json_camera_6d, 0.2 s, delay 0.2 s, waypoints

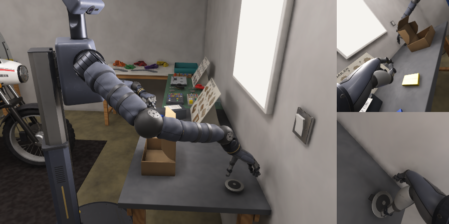R 307 258 1020, -2 93 36, 98 -5 19, 96, tips 15 -9 124, 21 102 125, 4 104 125, -12 105 122, -28 103 103. L -115 -15 1605, 33 95 -1, -60 22 77, 0, tips 33 -79 95, 29 -110 121, 5 -40 64, -10 -38 58, -22 -37 55. Base. Camera 1487, 2 -93 -37
{"right": {"position": [0.307, 0.258, 1.020], "rotation": [-0.195, -0.358, 0.913, 0.981, -0.055, 0.187], "gripper": 0.096, "thumb": [0.015, -0.009, 0.124], "index": [0.021, 0.102, 0.125], "middle": [0.004, 0.104, 0.125], "ring": [-0.012, 0.105, 0.122], "little": [-0.028, 0.103, 0.103]}, "left": {"position": [-0.115, -0.015, 1.605], "rotation": [-0.727, 0.243, -0.642, -0.604, 0.218, 0.767], "gripper": 0.000, "thumb": [0.033, -0.079, 0.095], "index": [0.029, -0.110, 0.121], "middle": [0.005, -0.040, 0.064], "ring": [-0.010, -0.038, 0.058], "little": [-0.022, -0.037, 0.055]}, "base": [0.000, 0.000, 0.000]}

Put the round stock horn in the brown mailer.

{"right": {"position": [0.279, 0.263, 1.008], "rotation": [-0.480, -0.331, 0.813, 0.877, -0.160, 0.453], "gripper": 0.096, "thumb": [0.016, -0.009, 0.124], "index": [0.022, 0.104, 0.125], "middle": [0.004, 0.104, 0.126], "ring": [-0.012, 0.105, 0.122], "little": [-0.028, 0.103, 0.103]}, "left": {"position": [-0.115, -0.014, 1.605], "rotation": [-0.733, 0.239, -0.637, -0.599, 0.216, 0.771], "gripper": 0.000, "thumb": [0.033, -0.079, 0.094], "index": [0.029, -0.110, 0.121], "middle": [0.005, -0.040, 0.064], "ring": [-0.010, -0.037, 0.059], "little": [-0.022, -0.038, 0.055]}, "base": [0.000, 0.000, 0.001]}
